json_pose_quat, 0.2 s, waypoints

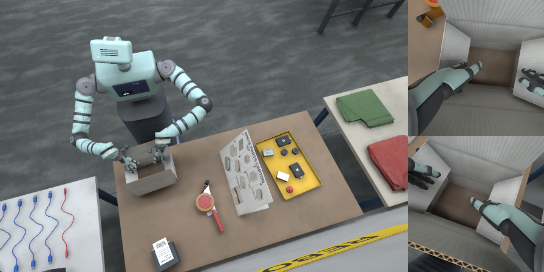R 459 -71 207, -57 40 -72, 77 -5 -63, 40, tips 58 74 73, 28 120 81, 2 133 80. L 467 36 223, -34 -75 -57, -39 -44 81, 42, tips 58 -73 73, 28 -123 78, 3 -133 81. Base. Camera 1024 243 1480, -42 8 -90, 22 97 -2
{"right": {"position": [0.459, -0.071, 0.207], "rotation": [0.361, -0.718, -0.587, 0.099], "gripper": 0.040, "thumb": [0.058, 0.074, 0.073], "index": [0.028, 0.120, 0.081], "middle": [0.002, 0.133, 0.080]}, "left": {"position": [0.467, 0.036, 0.223], "rotation": [0.461, 0.846, -0.262, -0.057], "gripper": 0.042, "thumb": [0.058, -0.073, 0.073], "index": [0.028, -0.123, 0.078], "middle": [0.003, -0.133, 0.081]}, "base": [0.000, 0.000, 0.000]}

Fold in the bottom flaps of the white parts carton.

{"right": {"position": [0.459, -0.062, 0.233], "rotation": [0.425, -0.701, -0.569, 0.062], "thumb": [0.057, 0.074, 0.073], "index": [0.029, 0.123, 0.079], "middle": [0.000, 0.133, 0.080]}, "left": {"position": [0.469, 0.032, 0.249], "rotation": [0.516, 0.817, -0.257, -0.023], "gripper": 0.043, "thumb": [0.058, -0.073, 0.074], "index": [0.029, -0.123, 0.078], "middle": [0.002, -0.133, 0.080]}}
